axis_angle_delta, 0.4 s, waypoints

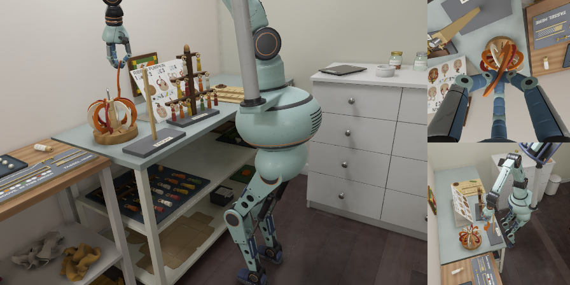R 425 325 1099, 22 -6 -97, 76 64 13, 1, tips 0 -11 147, 5 5 146, -6 5 146. Base. Camera -587 1119 1283, 54 -74 -40, -82 -57 -7

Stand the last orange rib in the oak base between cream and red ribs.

position: 7.0 0.1 -11.5; rotation: -0.46 -0.04 0.88 27.2; gripper: 0.9; thumb: 0.0 1.8 -1.0; index: -1.9 -1.2 -1.5; middle: 1.9 -1.2 -1.5
base: 0.0 0.0 0.0
